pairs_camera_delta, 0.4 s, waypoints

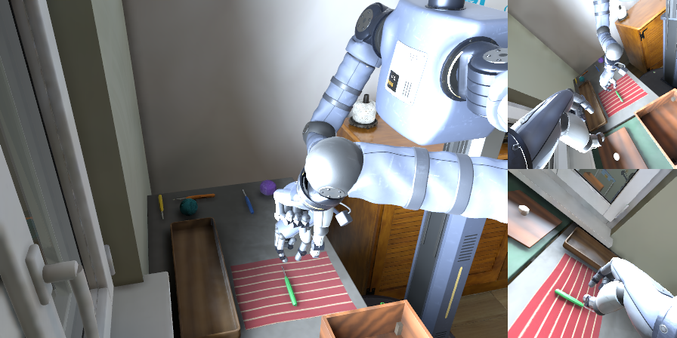R 92 214 1061, 1 86 50, -99 9 -14, 7, tips 15 31 124, 15 63 126, 6 44 74, -10 40 66, -22 39 60. L 91 113 715, 1 86 51, 23 49 -84, 28, tips 15 -17 124, 15 -76 125, 6 -44 75, -10 -40 66, -21 -39 60. Base. Camera 842, -1 -86 -50

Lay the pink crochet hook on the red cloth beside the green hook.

R: position x=+7 y=-13 z=+28 grip=+15 thumb thumb_x=+0 thumb_y=-14 thumb_z=+0 index index_x=+0 index_y=+13 index_z=+0 middle middle_x=+0 middle_y=+0 middle_z=+0 ring ring_x=+0 ring_y=+0 ring_z=+0 little little_x=+1 little_y=+0 little_z=+0 | L: position x=+0 y=+30 z=+10 rotation rx=+0.0 ry=+0.4 rz=+0.3 grip=+1 thumb thumb_x=+0 thumb_y=+1 thumb_z=+0 index index_x=+0 index_y=+0 index_z=+0 middle middle_x=+0 middle_y=+0 middle_z=+0 ring ring_x=+0 ring_y=+0 ring_z=-1 little little_x=+0 little_y=+0 little_z=+0 | base forward=+0 left=+0 turn_left=+0.0
